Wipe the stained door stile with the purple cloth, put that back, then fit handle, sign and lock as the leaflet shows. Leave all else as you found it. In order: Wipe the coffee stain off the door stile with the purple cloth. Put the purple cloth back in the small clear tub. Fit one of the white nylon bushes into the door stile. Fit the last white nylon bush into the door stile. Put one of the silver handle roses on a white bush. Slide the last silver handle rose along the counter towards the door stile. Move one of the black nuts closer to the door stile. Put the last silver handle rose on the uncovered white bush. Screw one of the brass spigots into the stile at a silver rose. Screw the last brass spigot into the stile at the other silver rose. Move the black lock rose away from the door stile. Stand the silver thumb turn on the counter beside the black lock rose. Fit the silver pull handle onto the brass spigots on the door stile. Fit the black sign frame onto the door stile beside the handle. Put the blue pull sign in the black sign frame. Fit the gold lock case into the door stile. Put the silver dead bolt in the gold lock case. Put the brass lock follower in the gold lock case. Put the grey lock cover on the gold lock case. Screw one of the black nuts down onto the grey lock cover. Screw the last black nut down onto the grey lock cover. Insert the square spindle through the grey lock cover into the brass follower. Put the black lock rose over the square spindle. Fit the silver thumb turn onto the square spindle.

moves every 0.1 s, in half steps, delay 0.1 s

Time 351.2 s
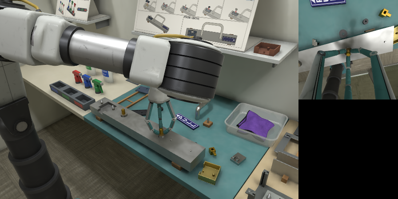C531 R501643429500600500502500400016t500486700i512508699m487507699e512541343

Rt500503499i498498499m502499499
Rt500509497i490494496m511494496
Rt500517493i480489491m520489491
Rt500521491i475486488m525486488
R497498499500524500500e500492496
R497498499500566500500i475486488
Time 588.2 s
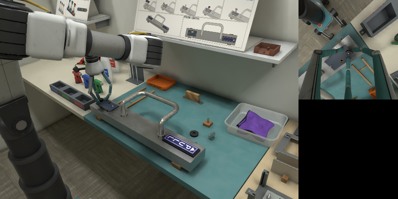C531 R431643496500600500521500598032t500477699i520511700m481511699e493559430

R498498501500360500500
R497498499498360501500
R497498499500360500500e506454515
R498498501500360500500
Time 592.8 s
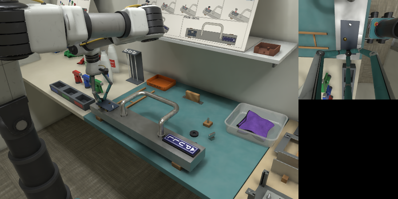C531 R431643497500600500401500487014t500487697i512507699m488506698e494545435

R496496497500642500500
R496498497500642500500
R496496497500642500500i466480482m533486484e499538485
R496496497500642500500
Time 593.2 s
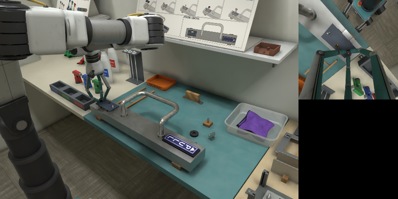C531 R431643497500600500416500554014t500487697i512507699m488507698e494550434

R495496498500642500500i467481483
R495496498500642500500
R495496498500642500500e492544486
R493496499500642500500t500522492i465483483m531483485
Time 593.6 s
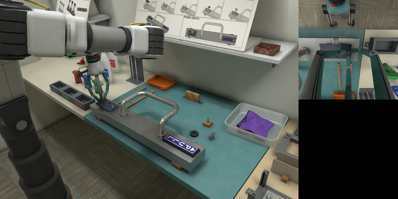C531 R431643496500600500481500598014t500487697i513506699m490508698e494557431

R494496501500618500500
R494496501500574500500
hold
hold
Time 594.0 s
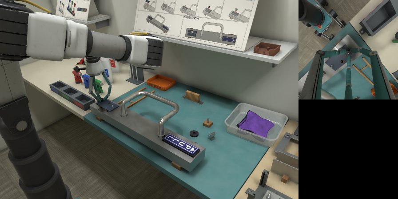C531 R431643496500600500547500588014t500487697i513506699m490508698e492563429

Ri464484482
hold
R494496501500506500500
R494496501500530500500
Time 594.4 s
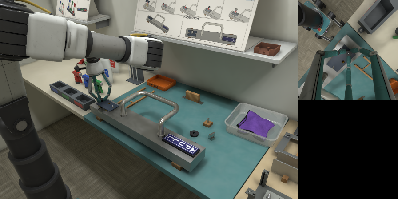C531 R431643496500600500551500586014t500487697i513506699m490508698e492564429

R494496501500556500500i463484482m530482485
R494496501500552500500e495512496
hold
R496496502
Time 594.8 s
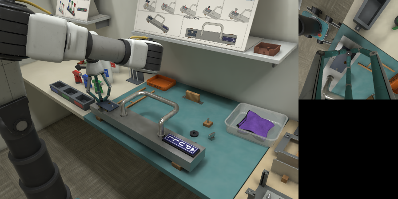C531 R431643496500600500569500572014t500487697i513507699m490508698e491566428

R496496502500504500500
Rt501521492i463485482
hold
hold
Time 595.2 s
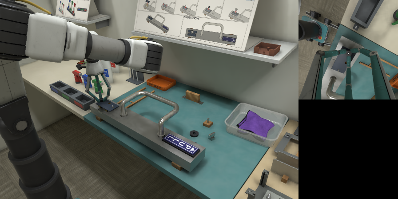C531 R431643496500600500573500568014t500487698i513507699m490508698e491566428

R496496502500530500500
R496496502500556500500
R496496502500556500500t501521492i462486481m530481485
hold
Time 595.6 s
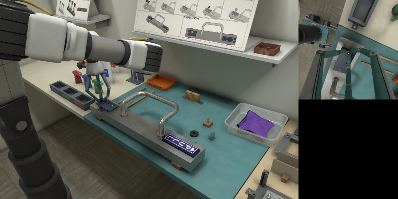C531 R431643496500600500584500555014t500487697i513507699m490508698e491569427

R496496502
hold
hold
hold
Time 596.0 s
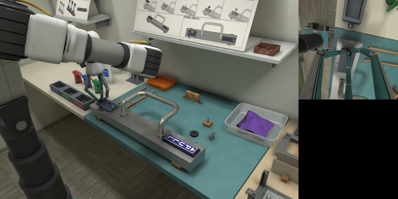C531 R431643496500600500589500546014t500487698i513507699m490508698e490569427

R496496502502532499500
R496496502502558499500t501521492i461487481m529480485
R496496502500558500500
hold
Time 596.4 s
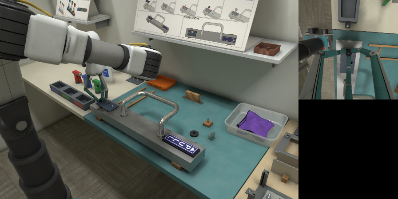C531 R431643496500600500597500525014t500487697i514506699m490509698e489572426

hold
Rt501521492i460489480m528478484
hold
Rt501521493i460489481m529476484
Rt501521492i461490481
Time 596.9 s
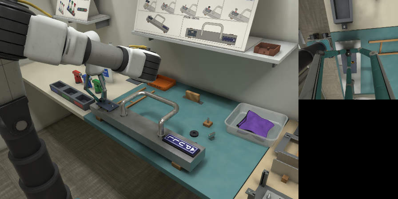C531 R431643496500600500598500519014t500487698i512506698m489509699e489573426

R497496499500504500500t501521492i460490481m528476484
R497496499500524500500t501521492i461491481m529476483e501502497
R497496499500546500500t501521492
R497496499500564500500t501521492i460492481
R499496498499568498500t501521492m528474483
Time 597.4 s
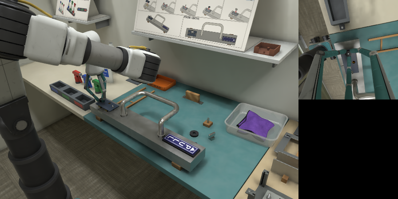C531 R431643497499600500600501500014t500487697i512504698m490511699e488574425

R498496496499550498500t501520492i460494481m527472483
Rt501520493i459497482m526470483
R498496496502512499500t501520493i458499482m525468483
Rt501520493i457500481m524467483
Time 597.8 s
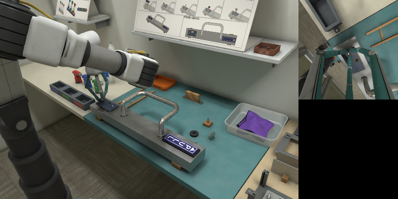C531 R431643497500600500598500478014t500487697i512502698m491512699e487577424

Rt501520493m523467483
Rt502520493i457500481m522466483
Rt501510497i479496492m514486493
R498498496t500500499i500499500m501500500
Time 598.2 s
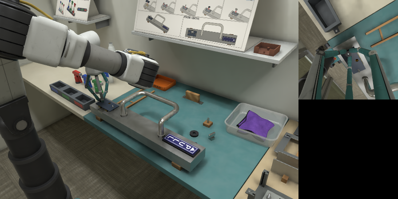C531 R431643497500600501597500478014t500487698i513502698m491512699e487577424

Rt500499500i501501500m499500500
Rt500499500i500502500m498500500
Rt500499500i500503500m497500500
Rt500498500i500503500m497501500
Rt500493500i504507500m493501500
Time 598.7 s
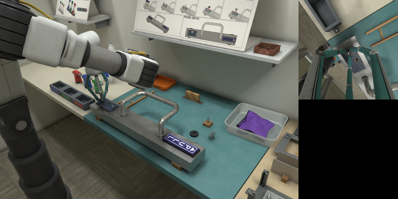C531 R431643496500600501597500477020t500484698i516503699m489513699e487577424

Rt500493501i504509500m493499500
Rt500496501
Rt500499501i501502501m497498501
R496498502500476500500
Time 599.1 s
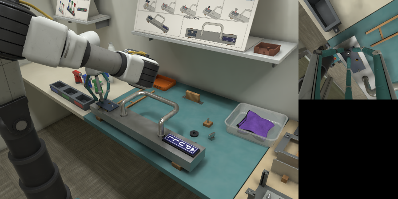C531 R431643496500600500597500477032t500477699i520512699m482512699e487577424

R496498500500432500500e516468512
R497498499500392500500
R497498499500368500500
R497498499500360500500
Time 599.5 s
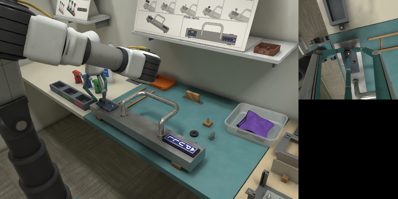C531 R431643496500600500597500525032t500477699i520511700m481512700e489571426

R498498501500356500500e519444519
R498498501500380500500
R498498501500424500500
R497498499
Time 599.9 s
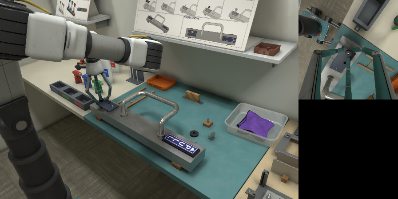C531 R431643496500600500558500581032t500477699i520511700m481512700e492564429

hold
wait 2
Rt500502501i497499500m503498500
Rt500507501i492496500m508495500
Rt500503500i498499500m502499500
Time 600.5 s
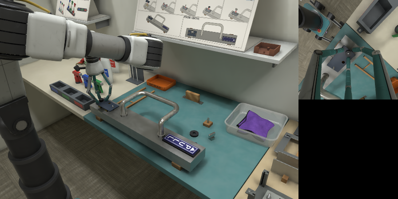C531 R431643496500600500555500584031t500478699i519511700m481511700e492564429

Rt500509497i489494496m510494496
Rt500518494i478487491m522487491
Rt500526490i468481485m533481485
R497498499500506500500t500526490i467481484m534481484
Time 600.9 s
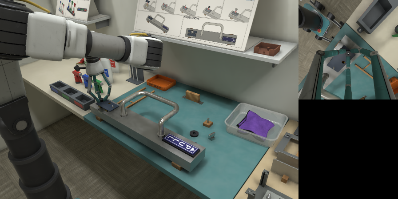C531 R431643496500600500555500584015t500486698i512507698m488507699e492564429

R497498499499538498500i468482484m534481483
R499498498499576498500i468483484
R497498499500604500500t500524490
R498498501500610500500t500517494i474491490m523483489e490536485
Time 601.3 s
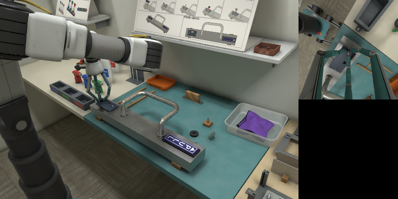C531 R431643496500600500574500568014t500487698i514503698m490509699e491567428

R498498501500582500500t500516494i473495490m519481490
Ri471498490m516477490
R496496502502518499500t500518493i466499488m517473488
Rt500521492i462498486m519470486
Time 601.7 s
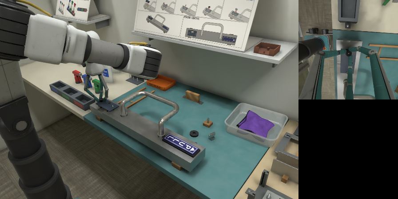C531 R431643496500600500595500531015t500487698i515500698m494512698e490571426

Rt500524490i459498483m522467483
Ri459499484m522466483
Rt500512496i481495494m514486493
Rt500499500i501500500m500500501
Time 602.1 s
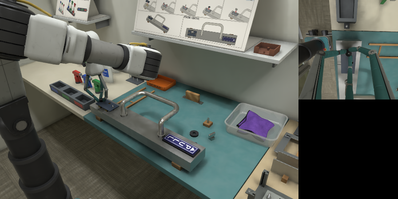C531 R431643496500600500595500530015t500487698i515499698m494513698e490571426

Rt500499500m499500500
Rt500499500i501502500m498500500
R498498501t500499500i501502500m498500500
Rt500498500i502502500m498500500
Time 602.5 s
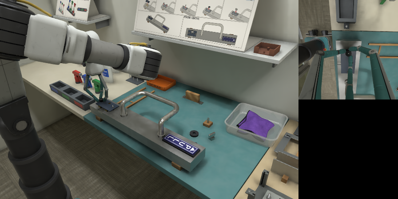C531 R431643496500600501595500530020t500485698i517500698m492514699e490571426

Rt500493500i504506500m491500500
Rt500492501i503508501m490499500
Rt500495501i501507501m492498500
Rt500500501i500505501
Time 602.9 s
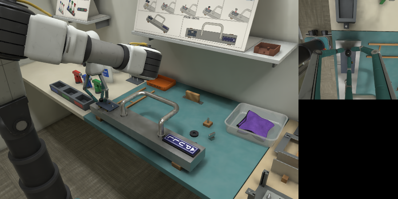C531 R431643496500600501596500530032t500476699i520508699m482513699e490571426

Rt500501500
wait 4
R497496499
R497482499m499499501
R498460501
R502430499500498500500
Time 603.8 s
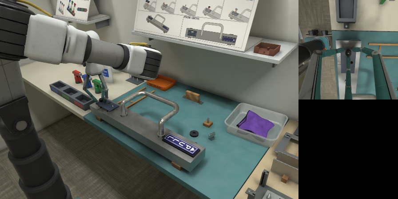C531 R431642496500600500596500530033t500477699i520511700m480512700e490570426

R506398494499492498500
R522396481499474498500
R545420466499450498500
R567456452498430501500e561448444
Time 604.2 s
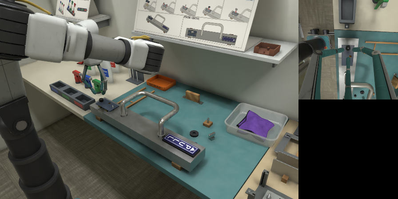C531 R433627495500600501593499537033t500477699i520511700m480511700e495562426

R578480446498420501500
R581492444498416501500
R580498443499414498500
R580498443500414500500
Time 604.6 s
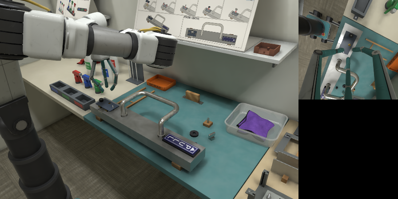C531 R446624486500600500568500574033t500477699i520511700m480511700e505556414

R583498443499414498500
R581498444500414500500
R581498444499414498500
R580498443499414498500
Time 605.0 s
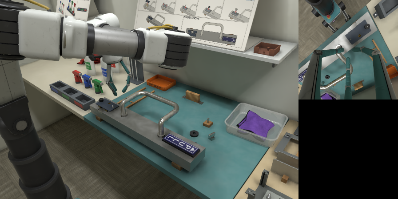C531 R460624477500600501525499597033t500477699i520511700m480511700e512551399

R580498443497414499500
R580498443498414501500e524462410
R581498444500414500500
R568498454500428500500
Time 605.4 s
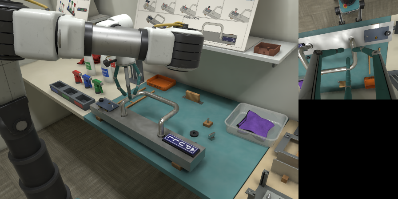C531 R474624468500600500477500597033t500477699i520511700m480511700e516545385

R540498469499454498500
hold
hold
hold
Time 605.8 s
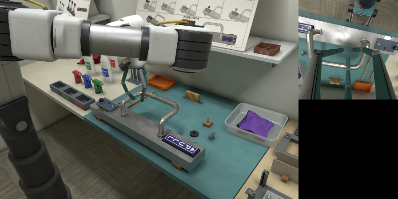C531 R481624463500600500453500588033t500477699i520511700m480511700e517543379

hold
R524498482500472500500
R551498463500446500500
R574498448500424500500
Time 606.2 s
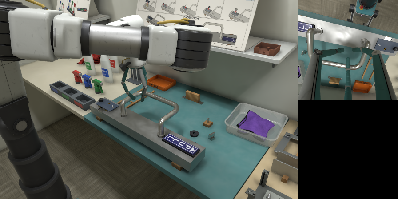C531 R483624462500600500446500584033t500477699i520511700m480511700e517542376

R580498443500418500500
R580498443500414500500
R581498444500414500500
R581498444500414500500e493474424
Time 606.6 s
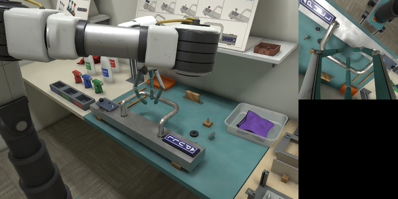C531 R496624452500600500414500552033t500477699i520511700m480511700e517539363

R581498444499414498500e491476430
R581496444499414498500e490478435
R580496443499414498500e487484434
R580496443500414500500e486484441
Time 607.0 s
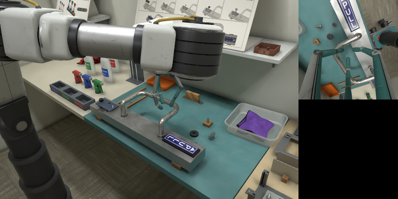C531 R510624443500600500400500505033t500477699i520511700m480511700e515535352

R580498443500414500500e485486444
R583498443502414499500e486482449
R581504444501414497500e486486453
R572530449501422497500e488500466
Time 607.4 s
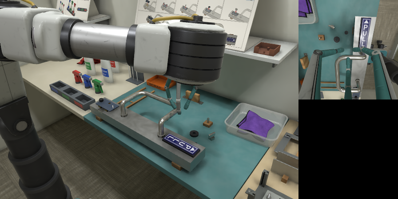C531 R524624434499600500409500458033t500477699i520511700m480511700e513532344

R560564456499434498500
R538604470500456500500
R519626485500476500500
R504626495
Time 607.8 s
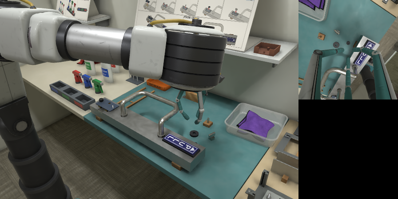C531 R533633428499600500428500431033t500477699i520511700m480511700e512534342

R497610499
R497578499
R497548499
R497522499
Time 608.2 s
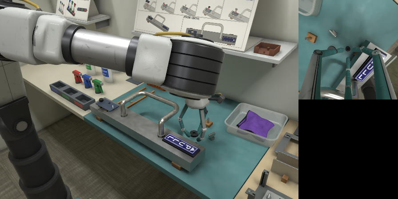C531 R534652427499600500431499428033t500477699i520511700m480511700e513541346

R496508500
hold
hold
hold
